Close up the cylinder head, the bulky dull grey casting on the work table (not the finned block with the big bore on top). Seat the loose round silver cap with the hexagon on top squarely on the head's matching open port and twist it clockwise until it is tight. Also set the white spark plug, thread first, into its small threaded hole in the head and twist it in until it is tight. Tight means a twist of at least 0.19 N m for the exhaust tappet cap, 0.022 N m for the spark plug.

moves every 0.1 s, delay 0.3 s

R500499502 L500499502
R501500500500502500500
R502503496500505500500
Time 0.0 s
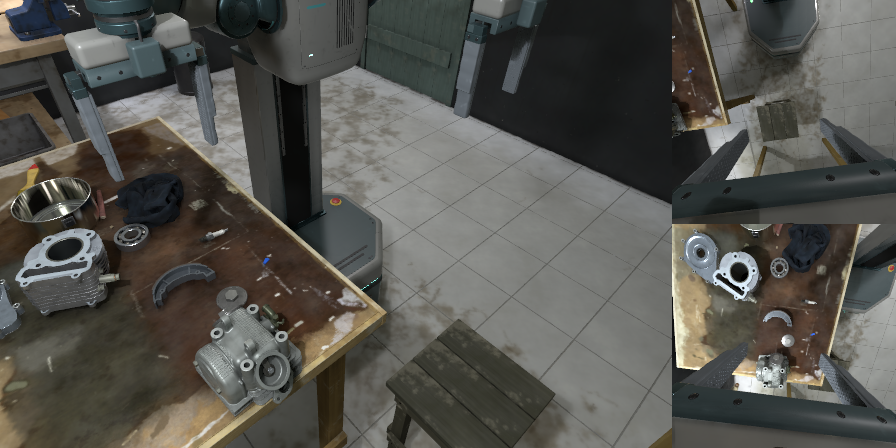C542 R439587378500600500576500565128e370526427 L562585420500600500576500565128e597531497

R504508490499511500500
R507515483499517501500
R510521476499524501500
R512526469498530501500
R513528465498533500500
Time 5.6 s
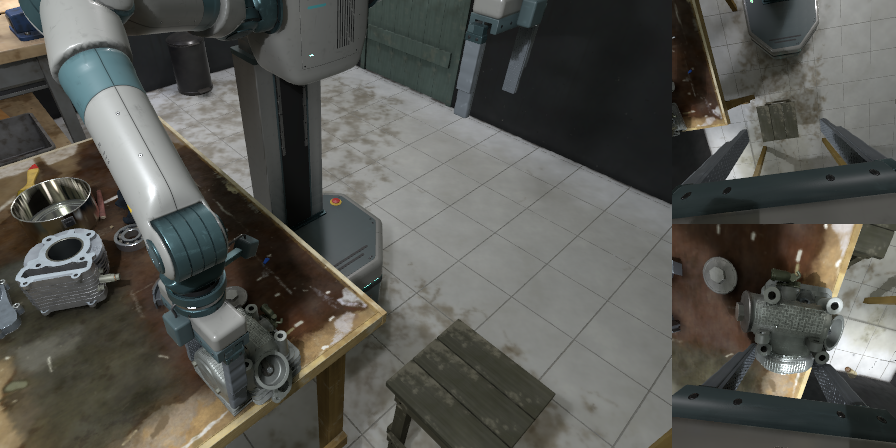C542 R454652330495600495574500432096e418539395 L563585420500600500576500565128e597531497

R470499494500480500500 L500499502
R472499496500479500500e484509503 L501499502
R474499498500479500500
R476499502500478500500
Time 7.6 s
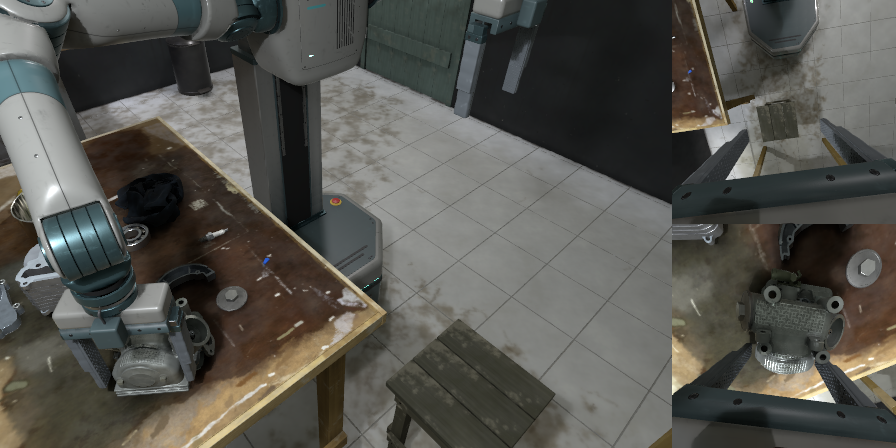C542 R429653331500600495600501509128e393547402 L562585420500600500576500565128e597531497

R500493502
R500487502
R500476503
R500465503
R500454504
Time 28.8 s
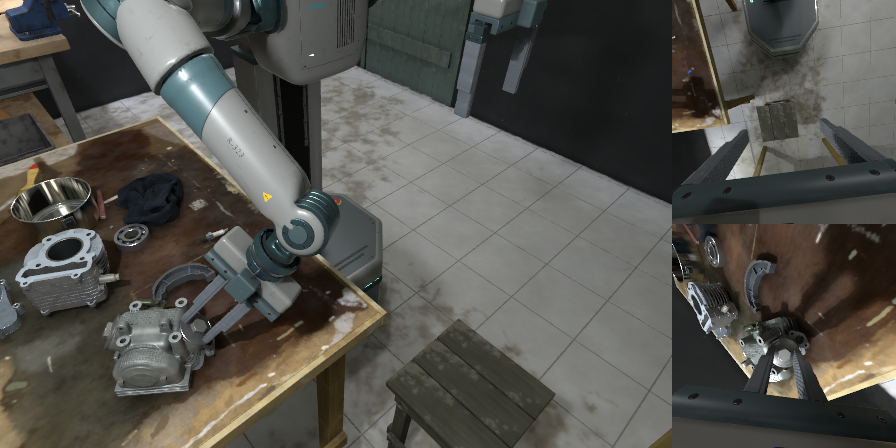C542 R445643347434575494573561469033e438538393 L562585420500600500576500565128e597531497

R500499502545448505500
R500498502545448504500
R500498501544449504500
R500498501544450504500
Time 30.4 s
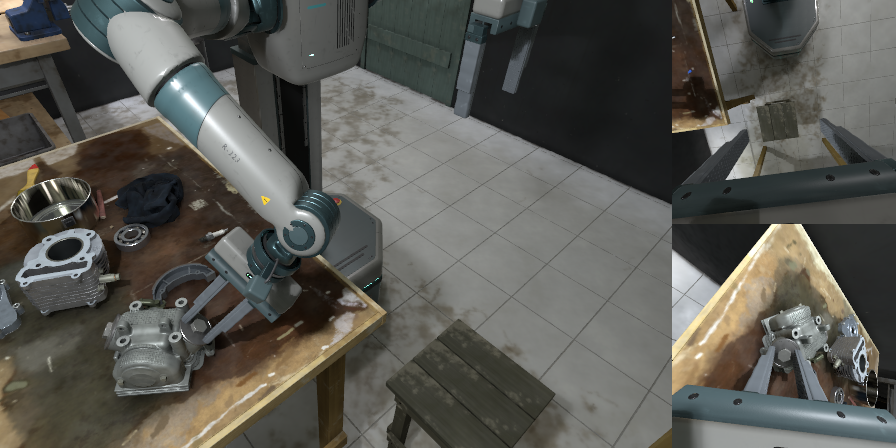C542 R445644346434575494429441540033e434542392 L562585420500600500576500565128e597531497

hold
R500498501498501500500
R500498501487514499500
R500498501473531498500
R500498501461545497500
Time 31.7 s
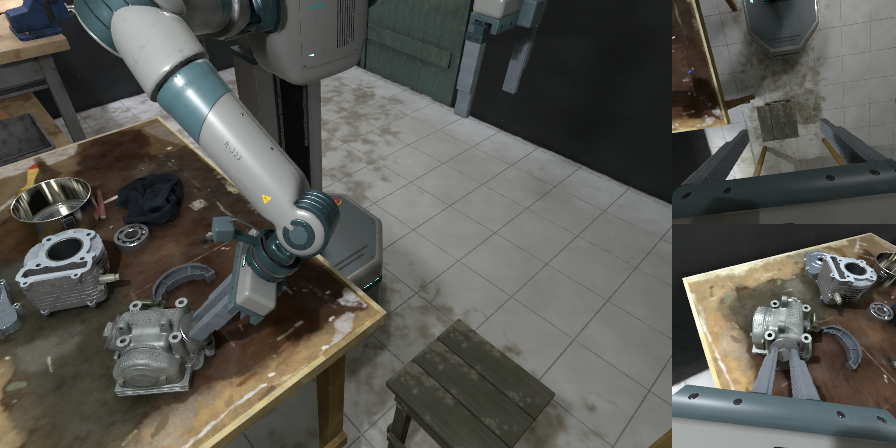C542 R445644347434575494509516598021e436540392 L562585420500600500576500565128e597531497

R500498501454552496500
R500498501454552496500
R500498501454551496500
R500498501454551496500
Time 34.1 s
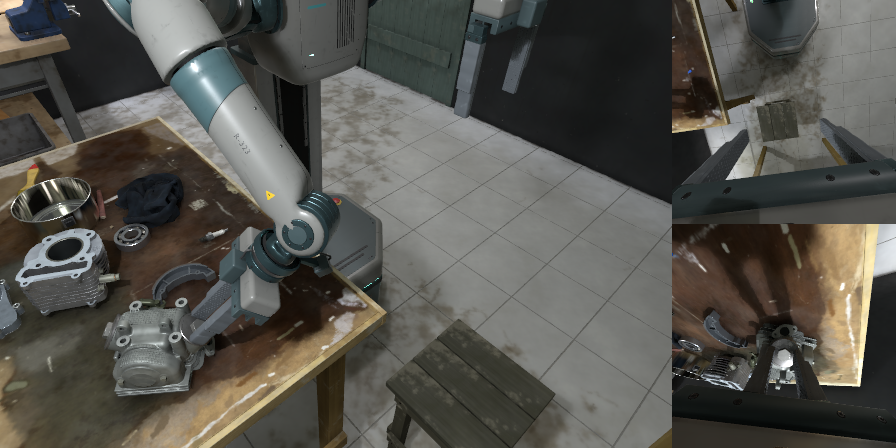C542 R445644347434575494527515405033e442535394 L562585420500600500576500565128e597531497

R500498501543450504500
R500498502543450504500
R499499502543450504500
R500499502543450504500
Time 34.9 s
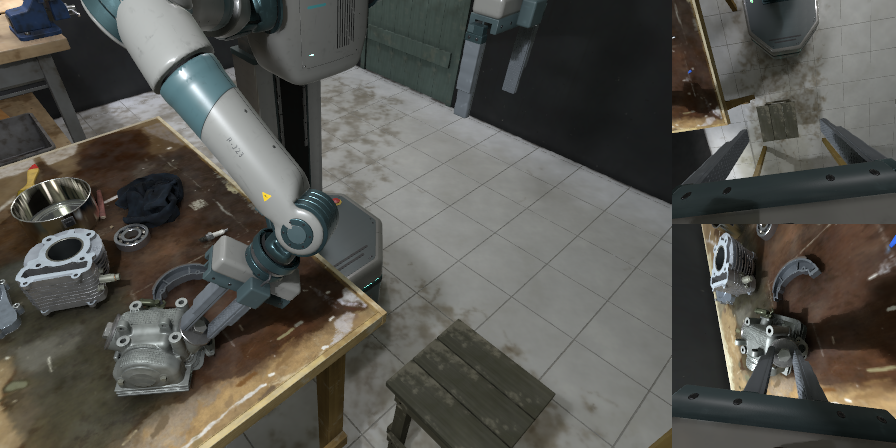C542 R445644347435575493570564532033e438538393 L562585420500600500576500565128e597531497

R500499502544450504500
R500499502544451504500
R500499501543451504500
R500498501543450504500
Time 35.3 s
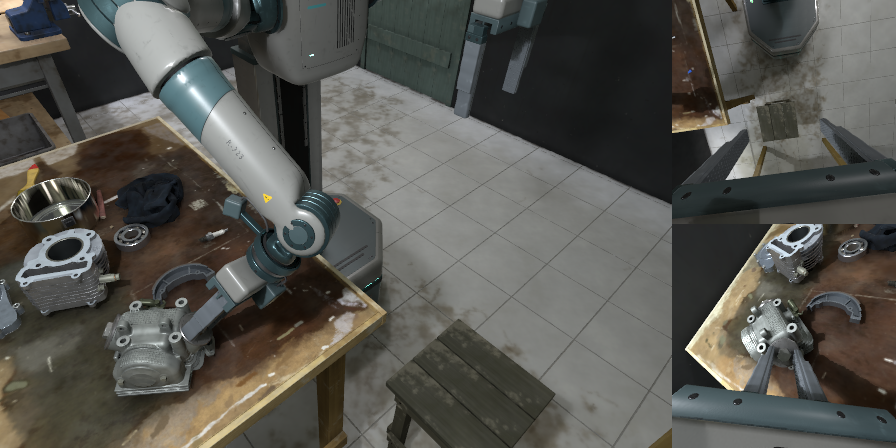C542 R445644347434575494528532591033e437540392 L562585420500600500576500565128e597531497

R500498501543450504500
R500498502543450504500
R500498501543450504500
R500499501543450504500
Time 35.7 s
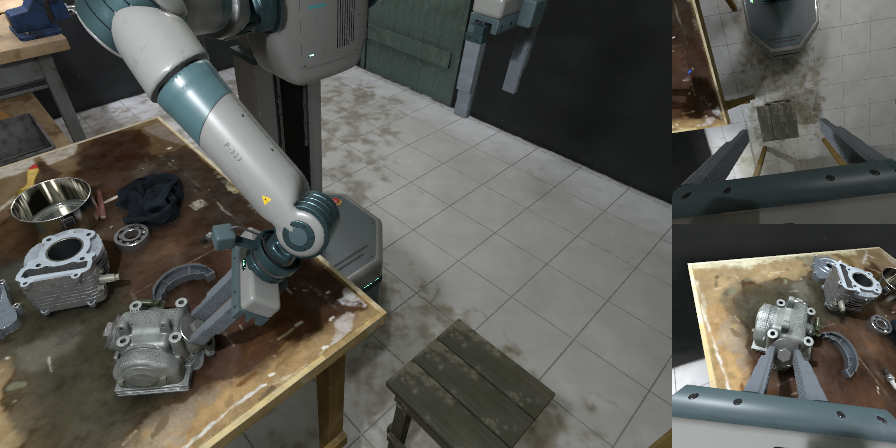C542 R445644347434575494469481593033e435541392 L562585420500600500576500565128e597531497

R500499501543451504500
R500499502544451504500
R500498502544451504500
R500498502544450504500
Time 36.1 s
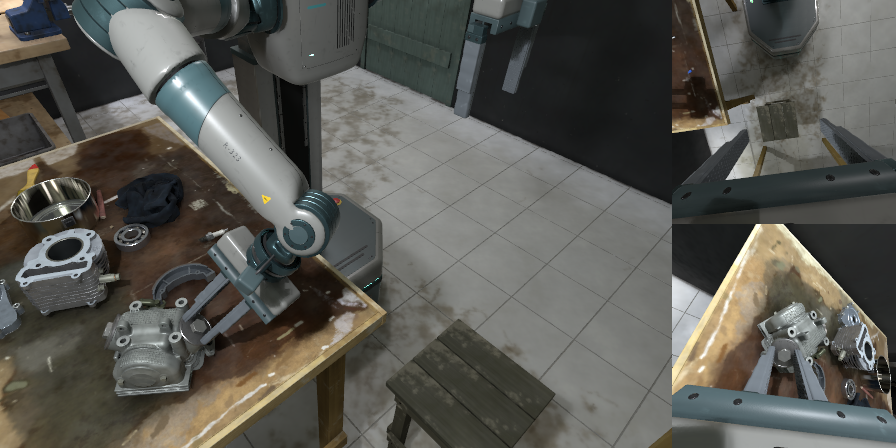C542 R445644346434575493432444547033e435541392 L562585420500600500576500565128e597531497

R500498501542451504500
R500499501531464503500
R500499501517480501500
hold
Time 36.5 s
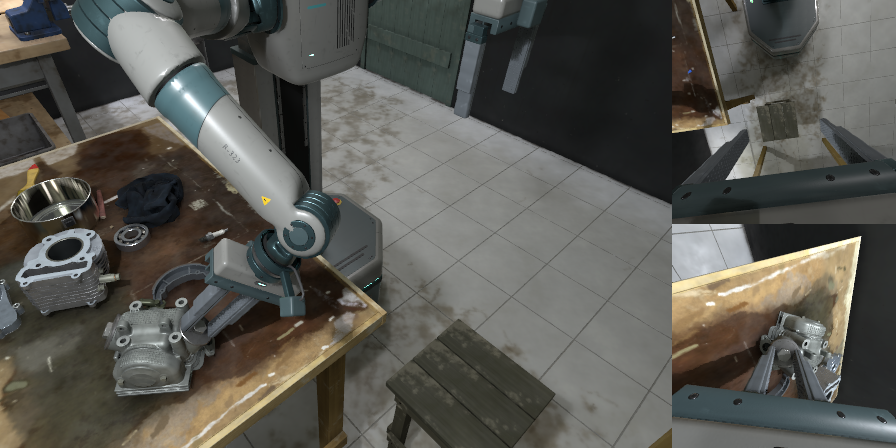C542 R445644347434575494430436469033e434542392 L562585420500600500576500565128e597531497

R500498501501499500482
hold
hold
hold
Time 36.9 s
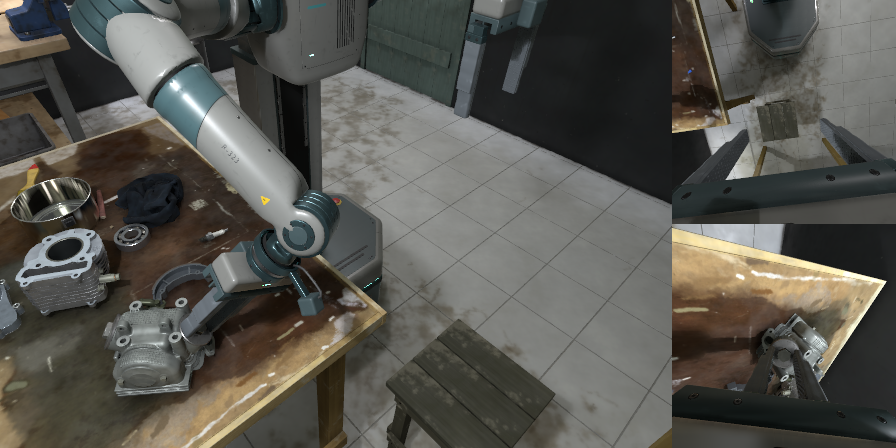C542 R445644346434575494442444440021e434542392 L562585420500600500576500565128e597531497

R500498501499501500500
R500498501487514499500
R500498501472531498500
R500498501461545496500e503503499
R500498501456550496500
R500498502455551496500
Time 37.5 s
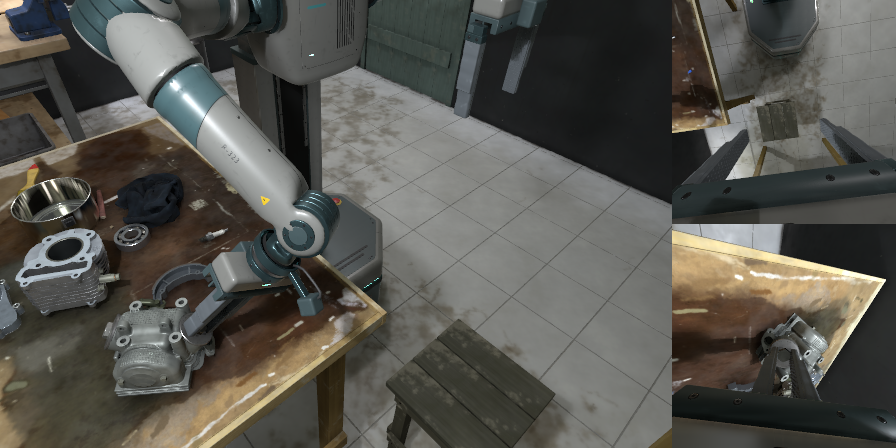C542 R445644346434575494437440450021e434542392 L562585420500600500576500565128e597531497

R500498502454552496500
R500499502454552496500
R500499502454552496500
R500499501455551496500
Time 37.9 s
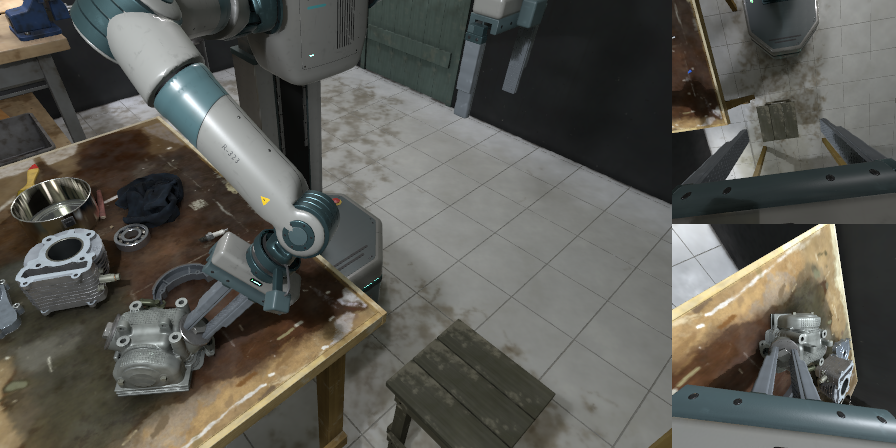C542 R445644346434575494427438527021e434542392 L562585420500600500576500565128e596531497

R500499501455551496500
R500499501454551496500
R500499501454552496500
R500499501454552496500
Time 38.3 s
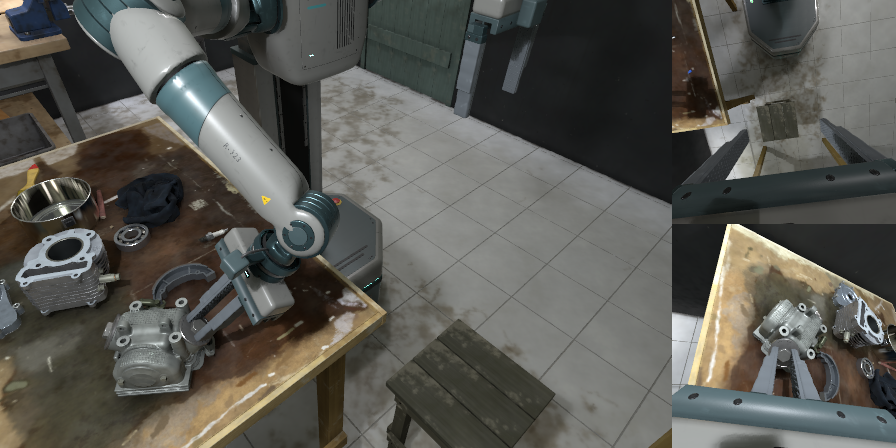C542 R445644347434575494463475590021e436541392 L562585420500600500576500565128e596531497

R500499501454552496500e504502499
R500499501454551496500
R500499501454551496500
R500499501454551496500
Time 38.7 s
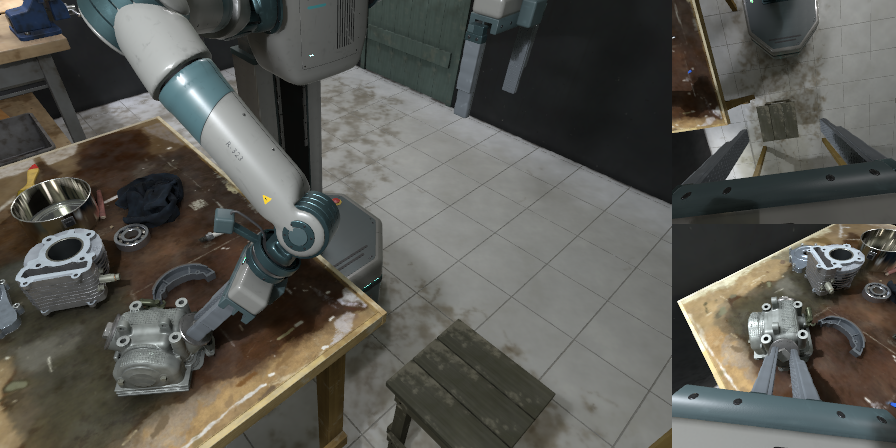C542 R445644347434575494524529593021e437540392 L562585420500600500576500565128e596531497

R500499501455550496500
R500499501467537497500
R500498501481520498500
R500498501493507499500
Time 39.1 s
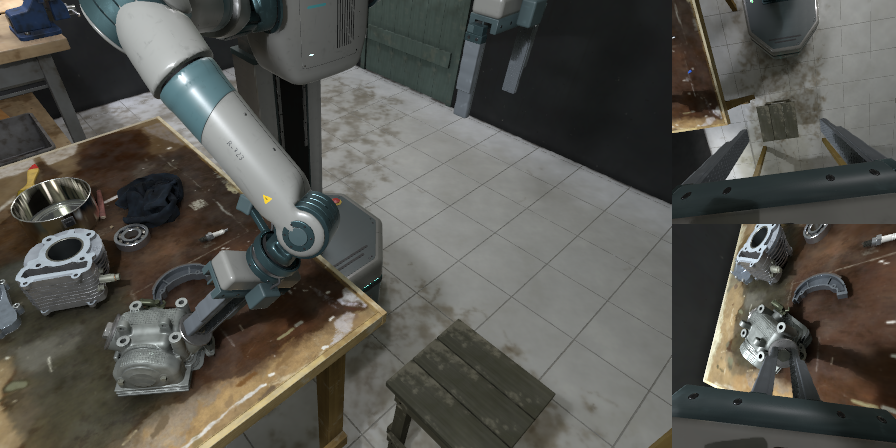C542 R445644347434575494569564534021e438539392 L562585420500600500576500565128e597531497

hold
hold
R500498501485517499500
R500498501469534497500
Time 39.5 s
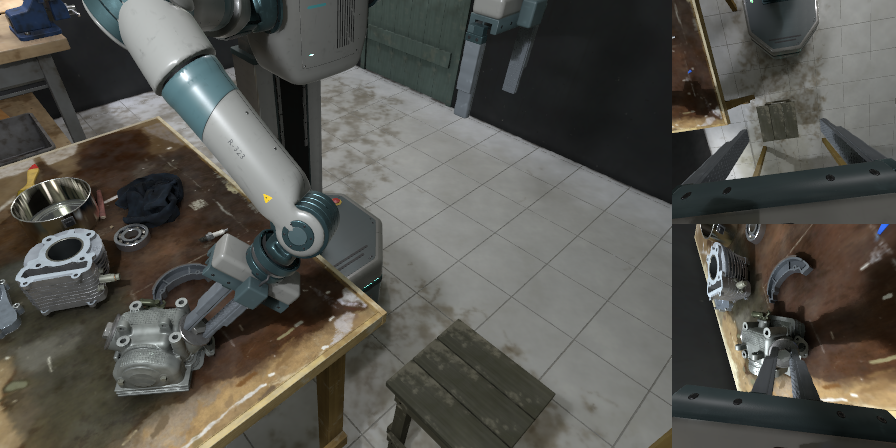C542 R445644347434575494575566501021e438538393 L562585420500600500576500565128e597531497

R500498501458547496500
R500498501457549496500
R500498501459547496500
R500498501462543497500
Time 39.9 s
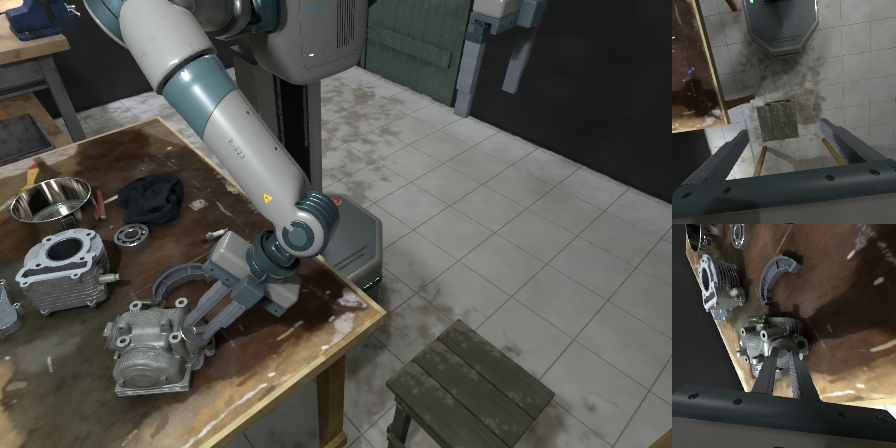C542 R445644347434575494574563478021e439538393 L562585420500600500576500565128e597531497

R500498501468536497500
R500498501475528498500
R500498501484517499500
hold
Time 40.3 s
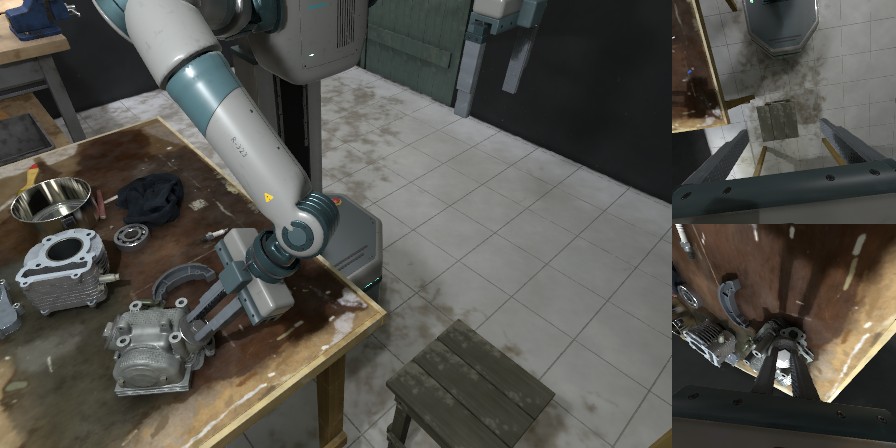C542 R445644347434575494540528413021e441536393 L562585420500600500576500565128e597531497

R500498501497503500500
hold
hold
R500498502499500500519
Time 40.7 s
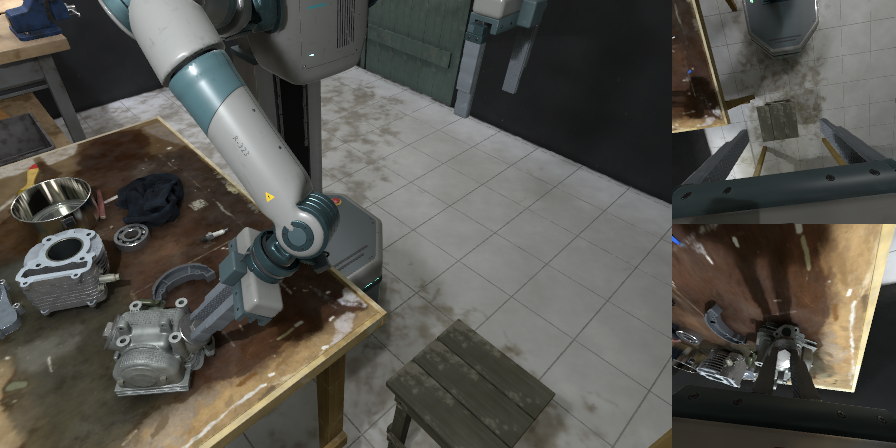C542 R445644347434575494522512403021e442536393 L562585420500600500576500565128e597531497

hold
hold
hold
hold
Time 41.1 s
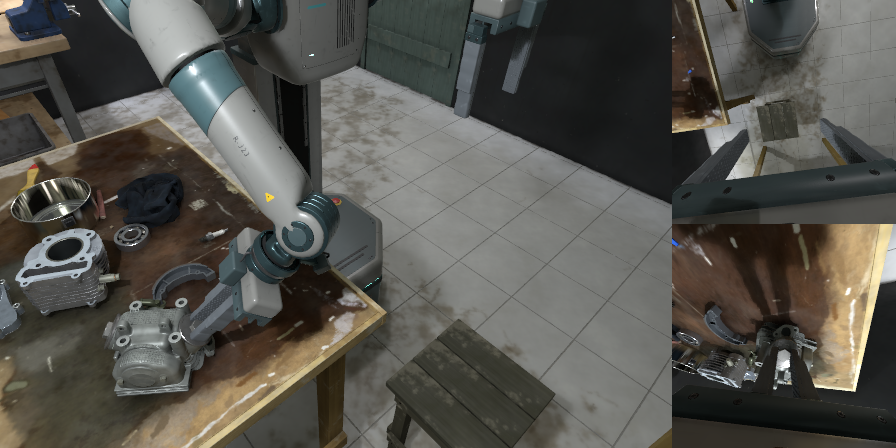C542 R445644346434575494522511403040e442535393 L562585420500600500576500565128e597531497

R503495501
R507490502
R515481503e501500500
R521475504e501500500
R523471506503497499500
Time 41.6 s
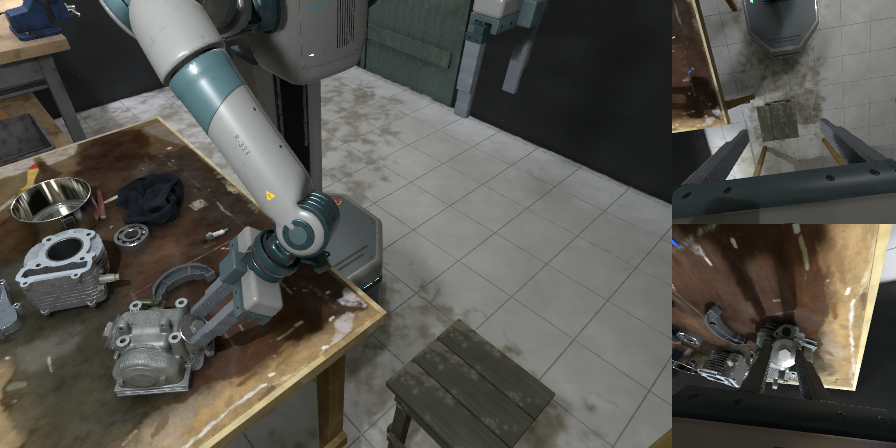C542 R446643347434575493522511403040e442535394 L562585420500600500576500565128e597531497

R522473509507492499486
R516479513512485498500
R509486517517479497500
R501493520520475496500
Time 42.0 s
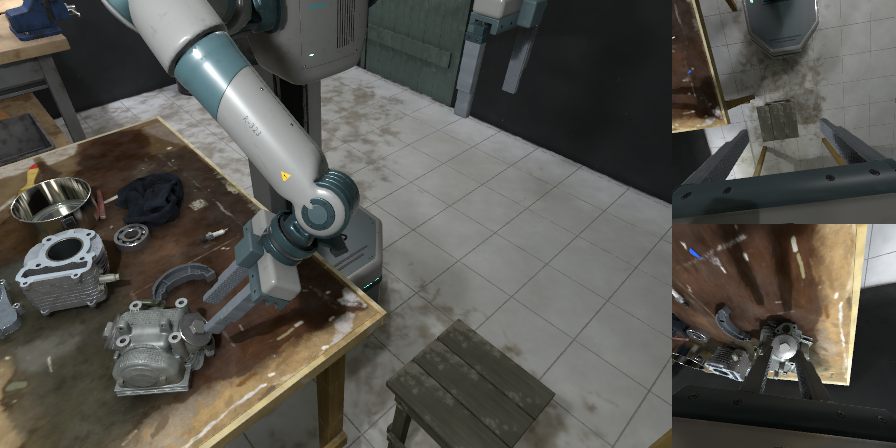C542 R453634348435576493526514404032e442532394 L562585420500600500576500565128e597531497

R497497521522472496500
R496499522523470496500
R496499522523469496500
R496499522522468495500
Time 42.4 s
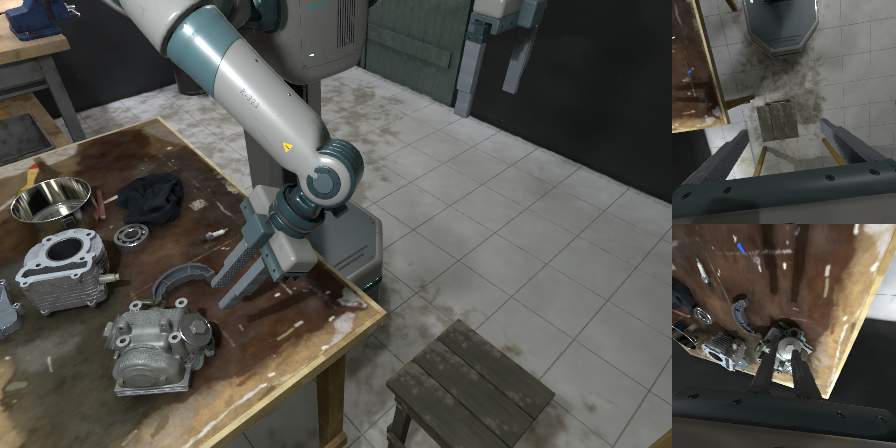C542 R455631353439579493548529417026e438529396 L562585420500600500576500565128e597531497

R496499522521468495500
R496499522520467495500
R496499522519467496500
R496499523519467496500
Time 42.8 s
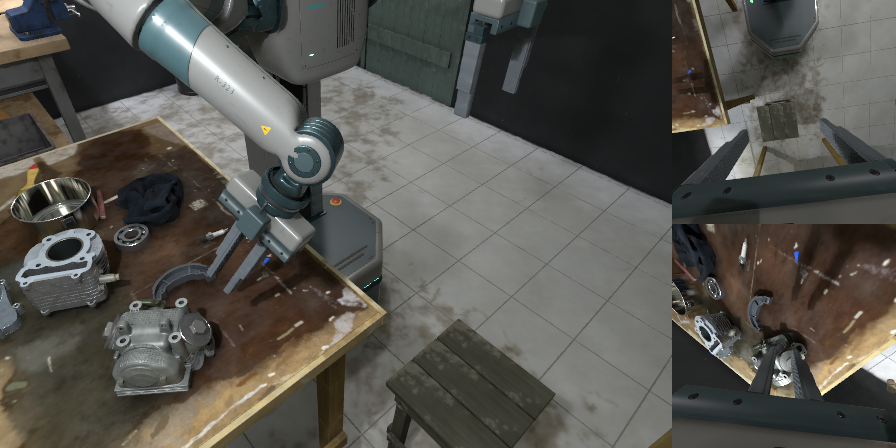C542 R454631361447585493578545457026e424528398 L562585420500600500576500565128e597531497

R496499522518466496500e470508505
R496499522517466495500
R496499522517465495500
R496499522516465496500
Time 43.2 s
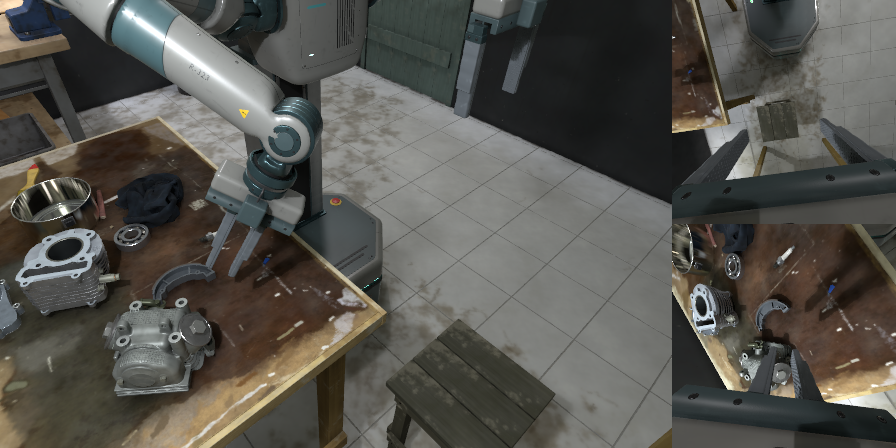C542 R452631369455589493589545503026e413529400 L562585420500600500576500565128e597531497

R496499522515465496500
R496499523514465496500
R496499523513464495500
R496499523513463495500e471516509
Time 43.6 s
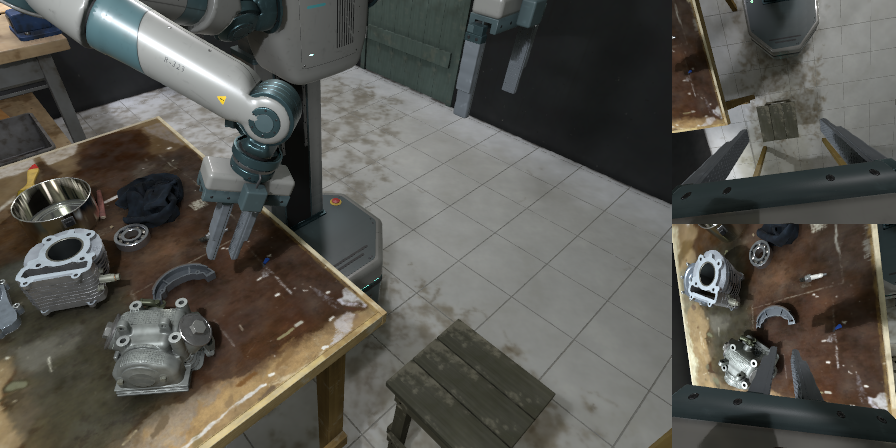C542 R451631376463593493580535548026e402532403 L562585420500600500576500565128e597531497

R496499522512463496500e471518509
R496498522511463496500
R496498522510463496500
R496499522509463496500
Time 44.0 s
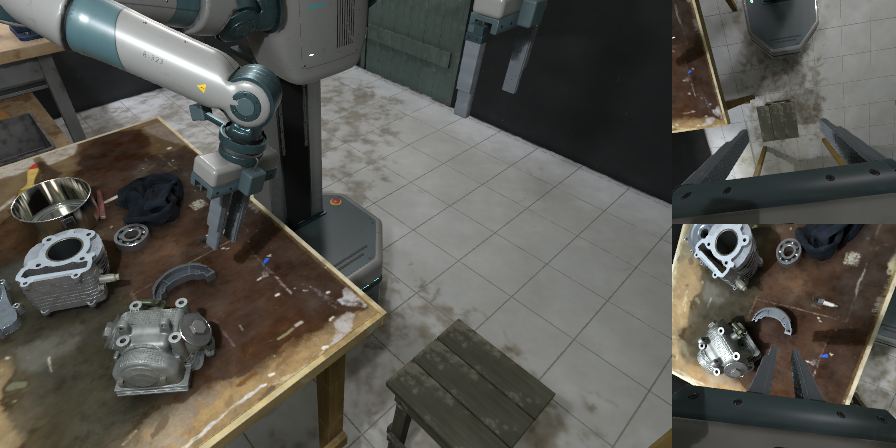C542 R450631383471595493556523580026e393535406 L562585420500600500576500565128e597531497

R496499522509463496500
R496499522508462495500
R497498522507462495500
R496499523506462495500
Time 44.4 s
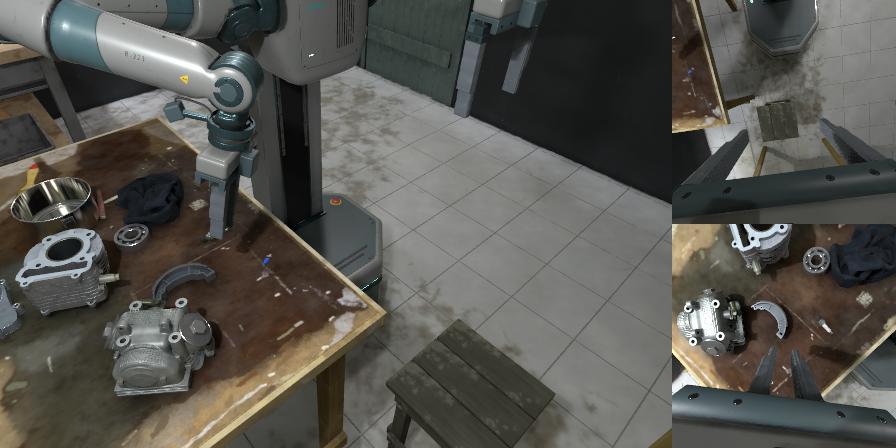C542 R448631391480598494510509599026e381544411 L562585420500600500576500565128e597531497

R496499522505463496500
R497499521504465496500
R497498518503469496500
R498498514502476497500
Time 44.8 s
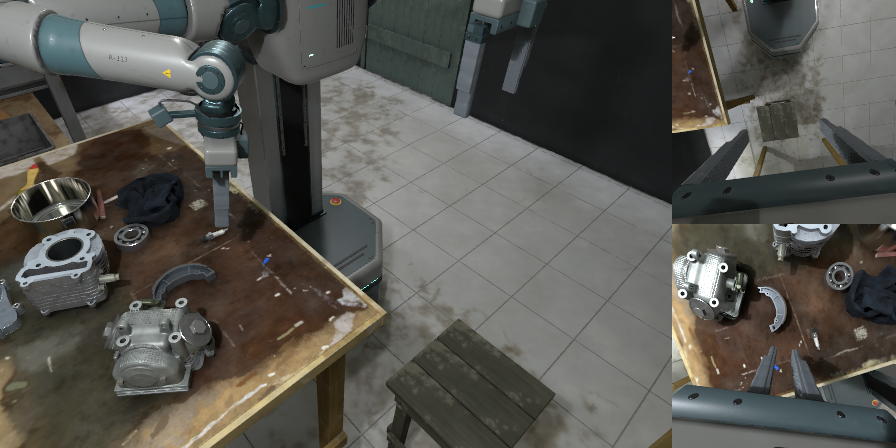C542 R447631398489599494465502594026e371556416 L562585420500600500576500565128e597531497

R498499510502484498500
R499499506501491500500
hold
hold
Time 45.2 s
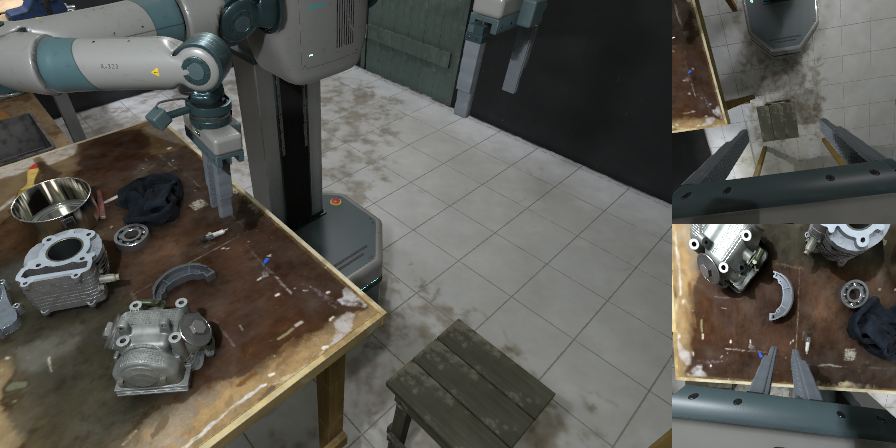C542 R446631403495600494437501578026e366569420 L562585420500600500576500565128e597531497

hold
hold
hold
L500496501
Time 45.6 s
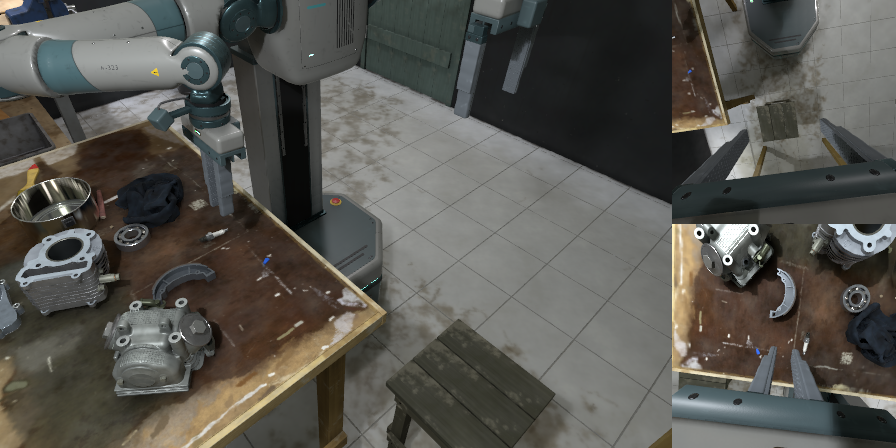C542 R446631404495600495434501576026e366569420 L562585420500600500576500565128e597531497

R500500501e500495500 L500493502e498495498
Re500491500 L500489502e499491498
Re500488500 L500487502e499488498
Re500485500 L500485502e499486498
Re500483500 L500482501e499484498
Re500479500 L500479501e499481498
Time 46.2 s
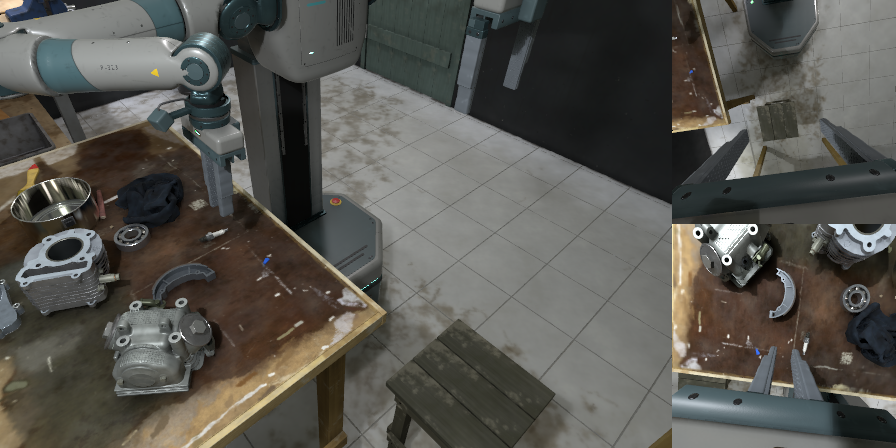C542 R446631403495600495435500576026e365568420 L562583420500600500576500565128e596530497

Re501476499 L500476502e499479498
Re501473499 L500475502e498478498
Re502472498 L500473502e498476498
Re503471497 L500473501e498476498
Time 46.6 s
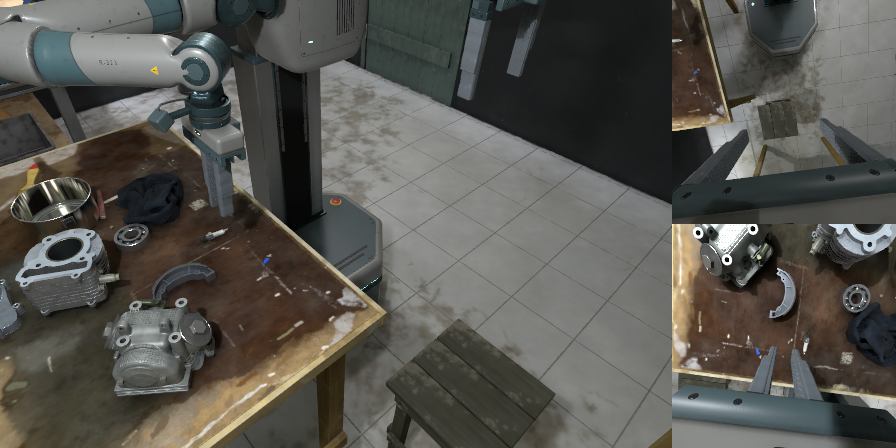C542 R446631403495600495435500576026e366560420 L562576420500600500576500565128e597522497

Re504468496 L500472502e498475498
Re506465494 L500473502e498475498
Re507463493 L500473502e498475498
Re509462492 L500474502e498476498
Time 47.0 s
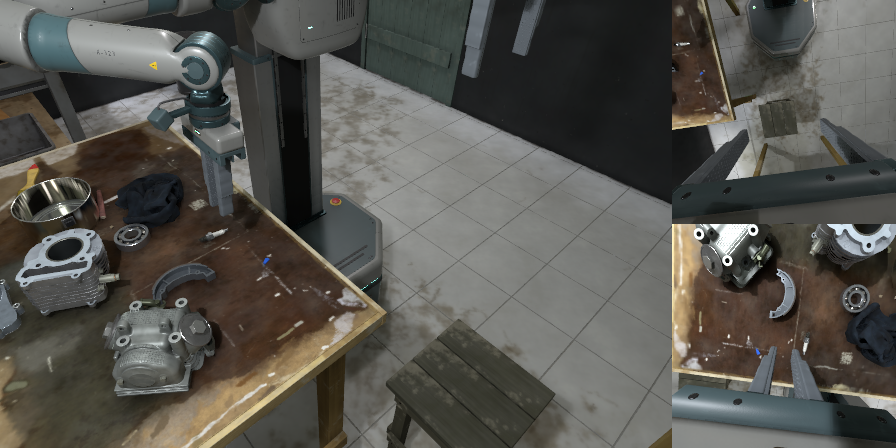C542 R446631404495600495435500576026e366550419 L562566420500600500576500565128e596513497

Re510463491 L500475501e499477498
R500498502e512461490 L500477502e499478498
Re512466490 L500480502e499480498
Re511472491 L500483502e499484498
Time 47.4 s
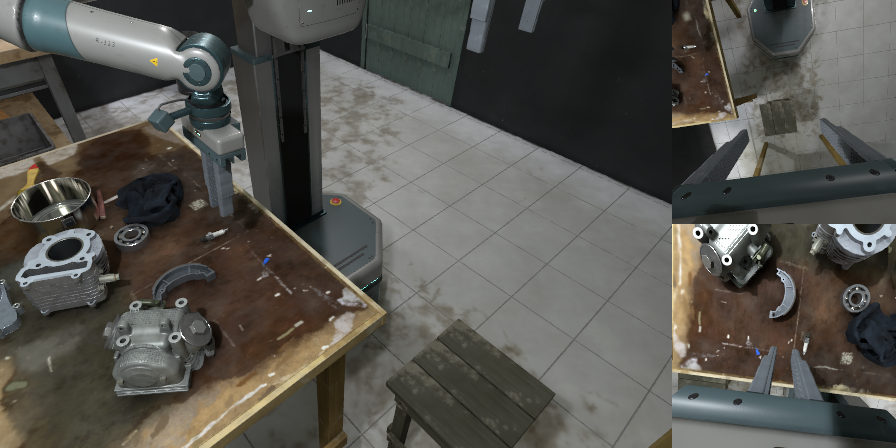C542 R446631403495600495435500576026e369537416 L562557420500600500576500565128e596504497

R500498501e509479493 L500485502e499487498
Re507484495 L500488501e498491497
L500491502e498494498
hold
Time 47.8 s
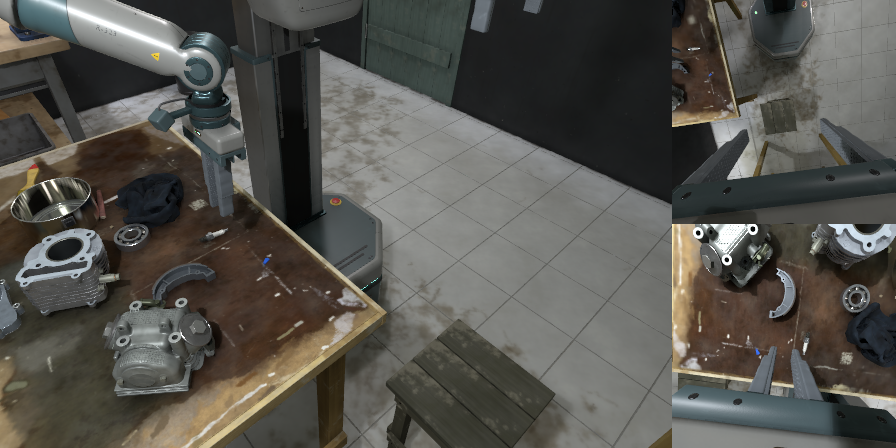C542 R446631404495600495435500576026e373527413 L562551420500600500576500565128e597497497

hold
hold
hold
hold
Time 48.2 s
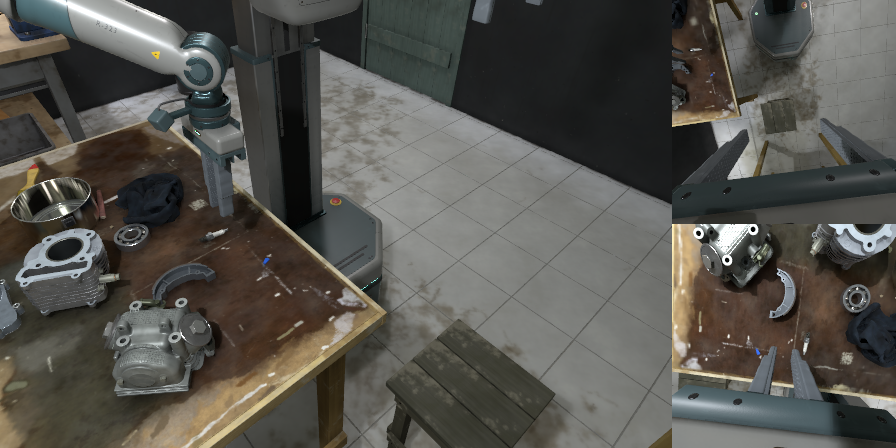C542 R446631403495600495434501576026e374525412 L562549420500600500576500565128e597495497

hold
R499498502e501497499
R498498501e502496499
R497498501499501500500e500495500
R496499501
R495499501
R494499501500501501500e499499501
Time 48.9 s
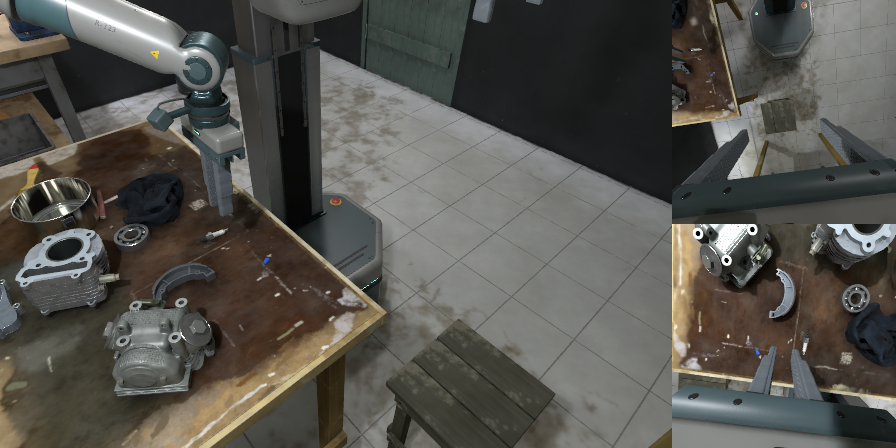C542 R445631403495600495435501576026e374524413 L562549420500600500576500565128e597495497

R494499501e500496500
R494499502499501501500e500494500
R493499502e499496502
R492499502499502501500e498496502
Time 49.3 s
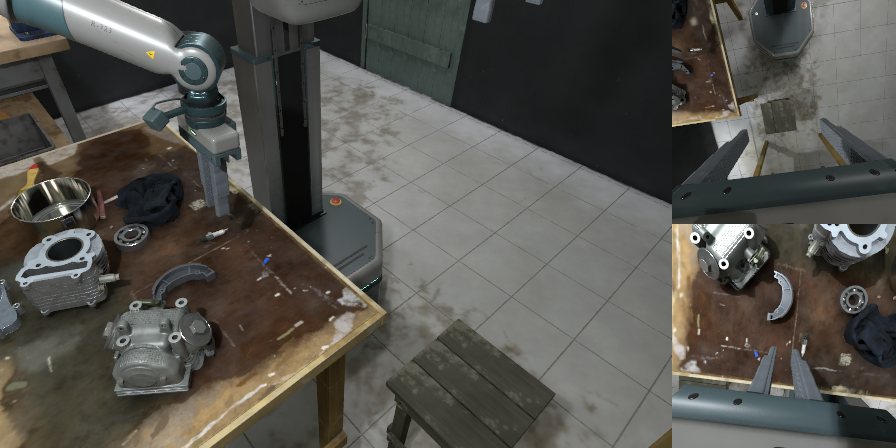C542 R443631403494600495436500577026e372525414 L562549420500600500576500565128e597495497

R492499502e498496502 L500498502
R492499502e497498503
R492500503500501500500e496498504
R491500503500502500500e495499505
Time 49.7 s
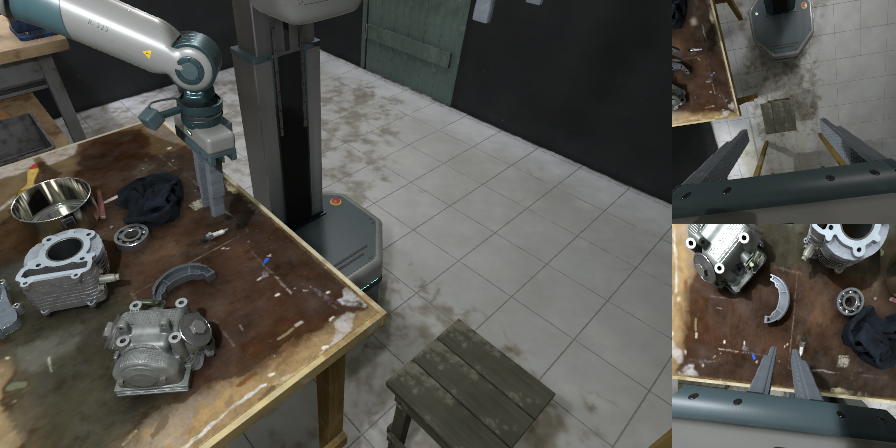C542 R441631404494600494437501577026e371525415 L562549420500600500576500565128e597495497

R491501504e495501505
R491501504499502501500e493502505
R492501505e494506505
R493502506500502501500e492506505
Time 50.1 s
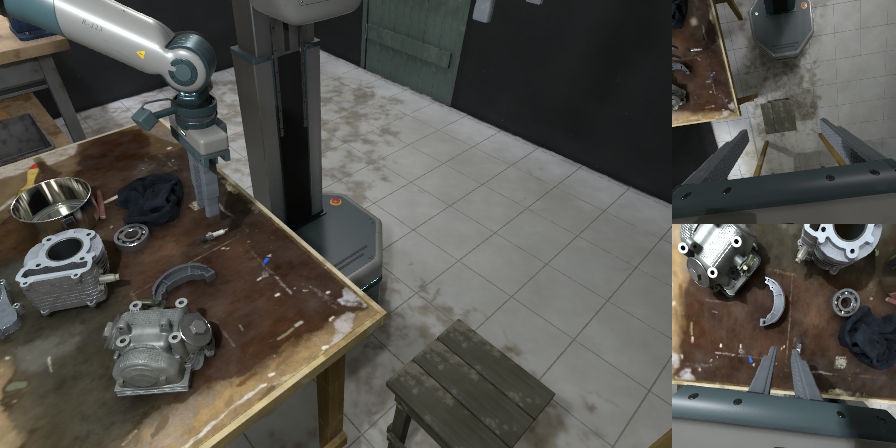C542 R439632404493600494438501579026e369524416 L562549420500600500576500565128e597495497

R494502506500502500500e493509506
R494503506e493509506
R495503507500501500500e493511506
R495504507500501500500e494509505
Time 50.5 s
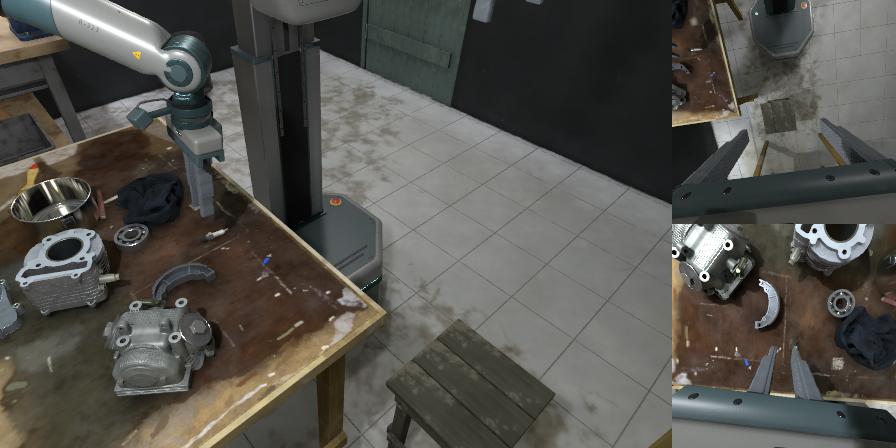C542 R436633405493600494440501580026e368524418 L562549420500600500576500565128e597495497

R497504508e495510504
R498504508500501500500e496509503
R499505508e495511503
R499505508501500499500e496513504
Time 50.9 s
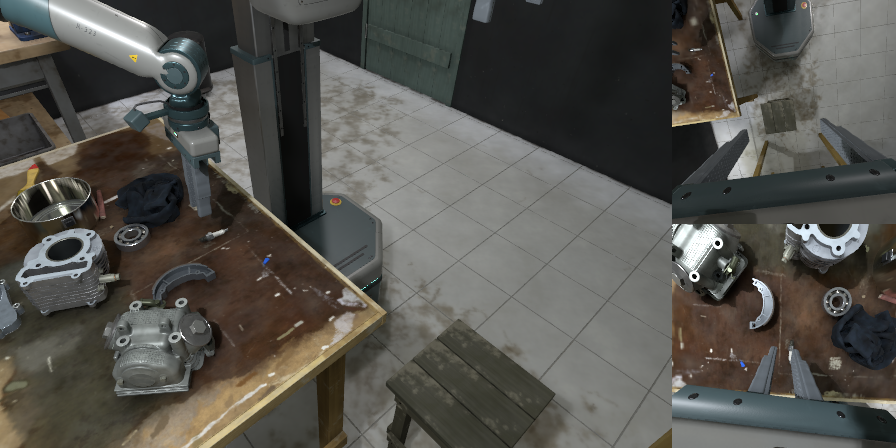C542 R434635407493600494441501581026e365527420 L562549420500600500576500565128e597495497

R500505508
R501505508
R501506509501500500500
R502505508
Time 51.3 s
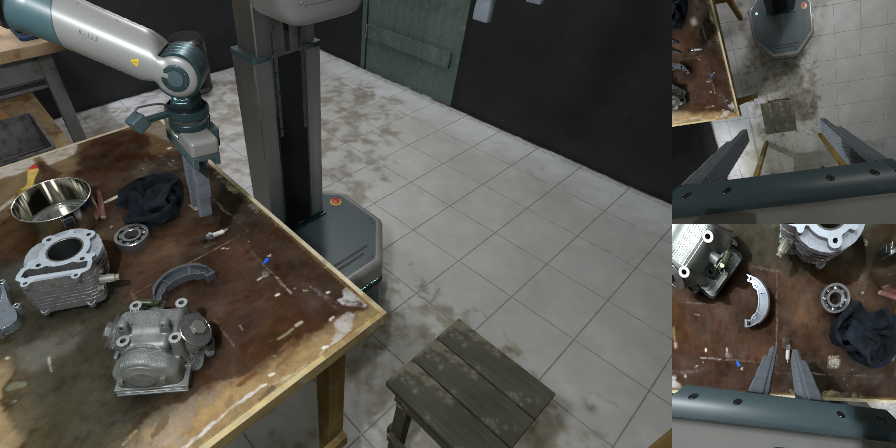C542 R434637410494600495441501581026e364530422 L562549420500600500576500565128e596495497

R503504508501500499500e499511501 Le498500498
R503504508
R504504508500499499500
R505505508
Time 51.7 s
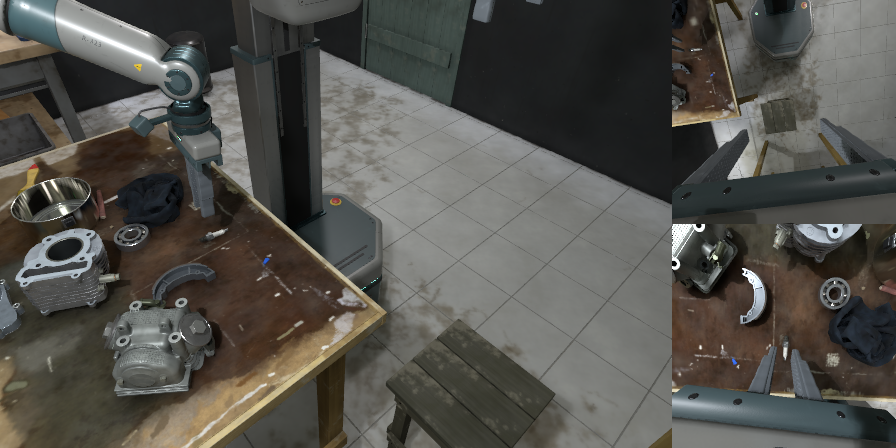C542 R434639412494600496441500581026e364532421 L562549420500600500576500565128e597495497

R504504508501498500500
R505503507
R504503507500498500500
R504503506
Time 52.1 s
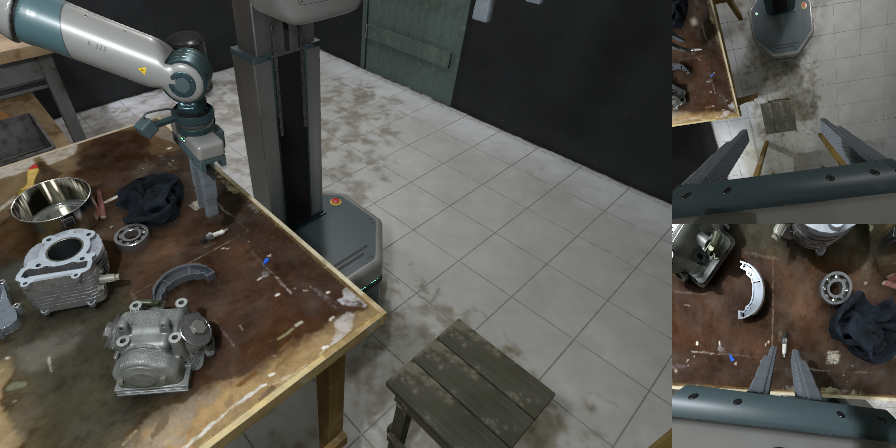C542 R436641414495600496441500581026e364534422 L562549420500600500576500565128e597495497

R503502506500498500500
R504502505
R504502505500498500500
R504502504
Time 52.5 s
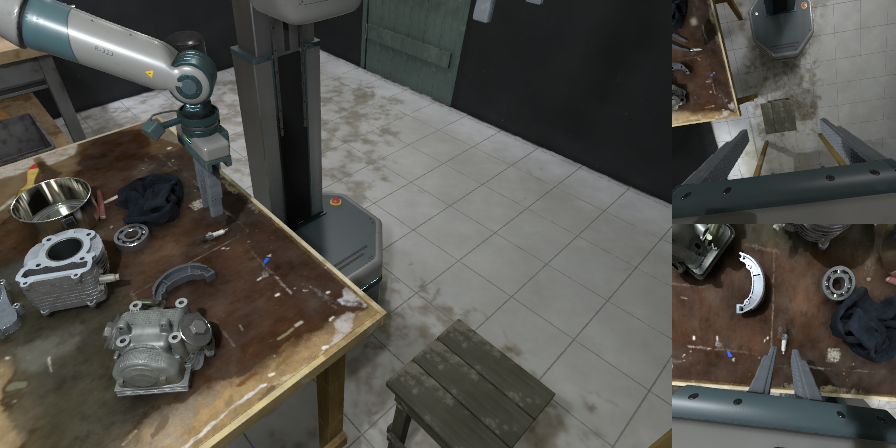C542 R437642416495600496439500579026e364537421 L562549420500600500576500565128e597495497

R503501504500498500500e504501496 Le497501498
R503500503e503500496
R503500503500498500500e503499496
R503500503500498500500e503500496
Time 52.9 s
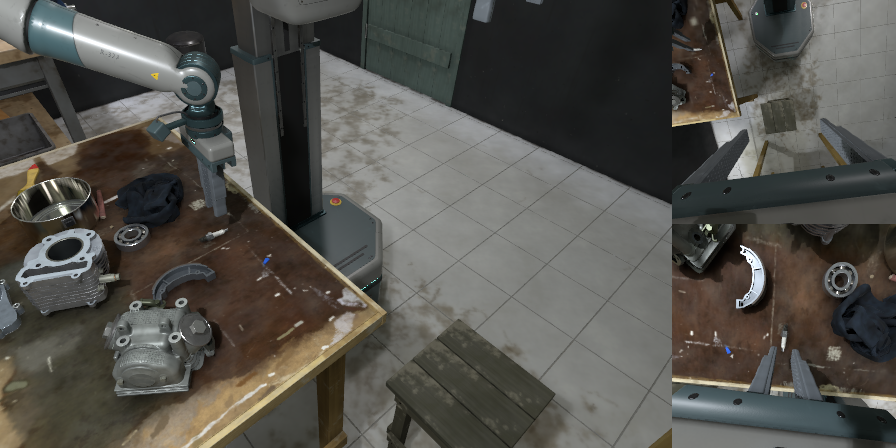C542 R438643418495600497437499578026e365539420 L562549420500600500576500565128e596495497

R502500503499498500500e503501496
R502500503e503501496
Re503501496
R501499502500499500500
